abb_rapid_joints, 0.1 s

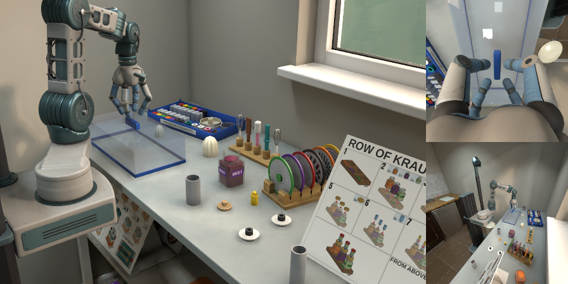R joints -61 31 2 116 0 62 -105, 416 301 155, 0 0 -100, -70 71 0, 44, tips 0 -31 158, 32 0 158, 0 32 158, -31 0 158. Torso joints 587. Base. Camera -302 -1128 701, 55 74 -39, 80 -60 -1
MoveAbsJ [-60.9,31.3,2.4,115.7,0.2,62.0,-105.0], vmax, fine, tool0;
g_MoveTo 44.1;
Set_thumb [0.0,-31.4,157.6];
Set_index [31.7,0.0,157.9];
Set_middle [0.0,31.8,157.9];
Set_ring [-31.3,0.0,157.7];
Set_torso [587.4];
Set_base [0.0,0.0,0.0];

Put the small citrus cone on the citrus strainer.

MoveAbsJ [-60.9,31.3,3.2,117.0,0.2,59.9,-104.9], vmax, fine, tool0;
g_MoveTo 44.7;
Set_index [31.6,0.0,157.9];
Set_middle [0.0,32.2,157.9];
